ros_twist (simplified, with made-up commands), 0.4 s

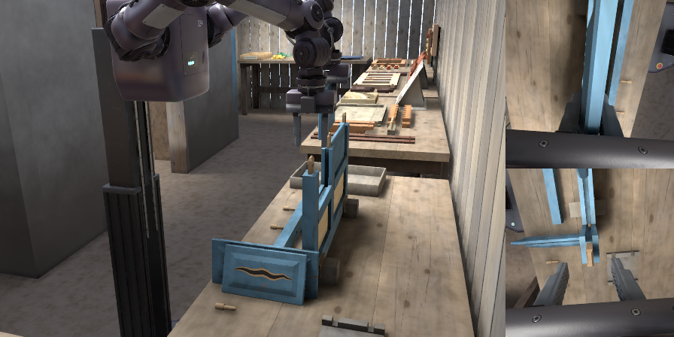R 499 -157 399, 0 1 -100, 100 0 0, 52. L 501 52 440, 0 1 -100, -100 0 0, 18. Base. Camera 725 -1276 692, -30 90 -30, 95 31 -3

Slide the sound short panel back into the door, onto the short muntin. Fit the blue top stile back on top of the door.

right_twist: {linear: {x: -0.003, y: -0.177, z: -0.005}, angular: {x: 0.01, y: 0.00, z: 0.00}}
right_gripper: {position: 0.052}
left_twist: {linear: {x: -0.001, y: -0.185, z: -0.005}, angular: {x: 0.02, y: 0.00, z: 0.00}}
left_gripper: {position: 0.000}
cmd_vel: {linear: {x: 0.000, y: 0.000}, angular: {z: 0.000}}
